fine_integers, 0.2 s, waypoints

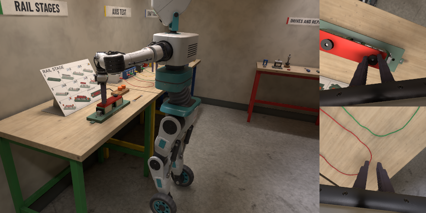R 404 -414 122, 0 0 -100, -77 -64 0, 22. L 339 357 95, 0 0 -100, -55 84 0, 27. Base. Camera -499 1332 588, 40 -83 -38, -89 -45 5
40448,-41450,12213,28408,-13399,-34,2247,33877,35654,9481,8984,-30088,-25,2687,0,0,0

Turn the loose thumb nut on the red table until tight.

40429,-41442,12240,28408,-13399,-34,2247,33880,35647,9485,2122,-31333,-30,0,0,0,3
